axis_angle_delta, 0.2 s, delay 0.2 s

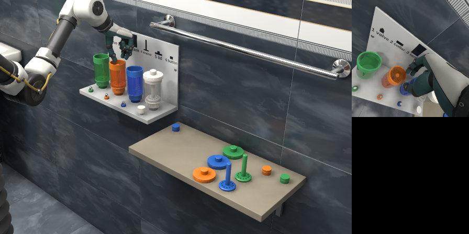R 602 -240 209, 6 -1 -100, 94 -33 6, 24, tips 15 28 124, 24 66 126, 6 68 125, -10 41 62, -22 40 55. Base. Camera -649 -1080 760, 79 40 -46, 45 -89 2

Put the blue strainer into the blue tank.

position: -6.3 -8.4 -0.2; rotation: -0.01 0.05 -1.00 16.9; gripper: 2.5; thumb: 0.0 0.0 0.0; index: 0.0 0.0 0.0; middle: 0.0 -0.1 0.0; ring: 0.0 -0.1 0.4; little: 0.1 -0.1 0.3
base: 0.0 0.0 0.0
